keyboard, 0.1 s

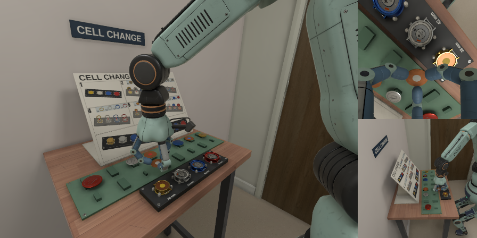R -52 265 397, 4 100 7, -51 8 -86, 30, tips 0 -24 132, 19 11 132, -20 11 133. Base. Camera 1179, 1 31 95, 100 -3 0

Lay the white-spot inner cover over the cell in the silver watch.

> d17 f3 s1 k1 j1 x15
